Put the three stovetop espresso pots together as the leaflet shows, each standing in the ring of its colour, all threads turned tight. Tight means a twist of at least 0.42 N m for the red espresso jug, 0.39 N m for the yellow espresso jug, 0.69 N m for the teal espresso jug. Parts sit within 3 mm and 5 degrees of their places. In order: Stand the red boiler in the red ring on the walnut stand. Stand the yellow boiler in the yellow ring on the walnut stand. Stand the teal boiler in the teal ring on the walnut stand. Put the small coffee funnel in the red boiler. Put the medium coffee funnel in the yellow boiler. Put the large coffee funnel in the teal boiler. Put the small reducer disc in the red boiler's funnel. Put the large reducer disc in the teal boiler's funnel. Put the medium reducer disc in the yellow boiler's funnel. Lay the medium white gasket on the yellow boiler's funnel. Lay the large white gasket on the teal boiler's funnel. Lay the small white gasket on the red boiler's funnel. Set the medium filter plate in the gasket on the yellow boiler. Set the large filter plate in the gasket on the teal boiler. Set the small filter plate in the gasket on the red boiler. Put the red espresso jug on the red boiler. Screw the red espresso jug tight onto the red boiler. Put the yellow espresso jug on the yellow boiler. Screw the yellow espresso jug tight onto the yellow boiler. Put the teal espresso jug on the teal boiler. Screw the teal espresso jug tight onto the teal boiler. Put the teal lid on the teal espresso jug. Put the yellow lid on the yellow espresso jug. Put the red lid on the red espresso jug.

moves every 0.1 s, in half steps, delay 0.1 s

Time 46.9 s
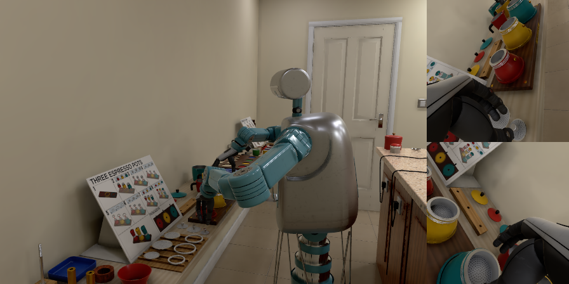C509 R515605662500600500400500497065t515507625i524588626m506586625e588562718 L494623561500600500546500411022t516472624i524435626m506435625e525564471

R490502508500484500500t500496500i500504500m500503500 L500514500
R478502516500468500500t500492500i500506500m500509500 L500522500
R463504528502448499500t500490500i500508500m500511500 L500526500
R454506536502434499500 L500528500t500498500i500505500m500504500
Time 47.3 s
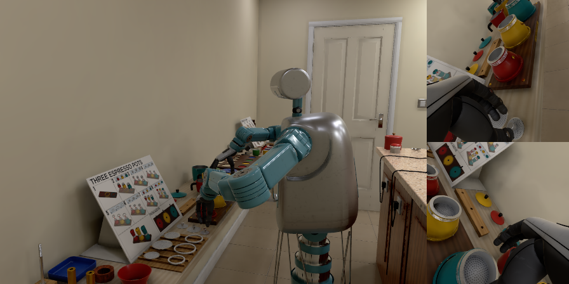C509 R513605663500600500401500485073t515503625i524592626m506589625e589561719 L494625561500600500546500411022t516472624i524435626m506435625e525565471

R448506538500428500500m500504500 L500526500t500496500i500506500m500505500
R446504539498426501500 L500522500500502500500i500506500m500505500
R447506541500422500500 L500514500t499497501i499506500m500505500
R447508541501422502500 L499506498t499497501i500506500m500505500
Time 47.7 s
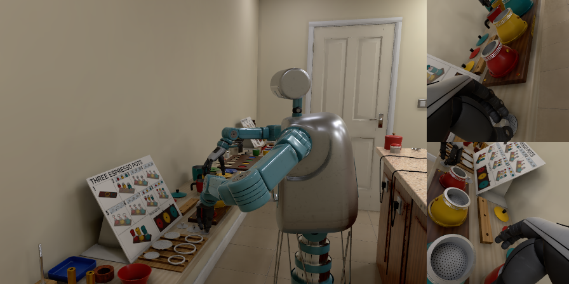C509 R503606671501600500422501438087t515495625i524598626m506597626e585560718 L494631562500600500545500411014t516469624i524440626m506439625e525567472

R448510538501422502500 Lt500496500i500506500m500505500
R452512537501430502500 L500500500t500494500i500506500m500505500
R463516526502448499500 Lt500494500m500505500
R478518516502466499500 Lt500497499i499503499m500501499
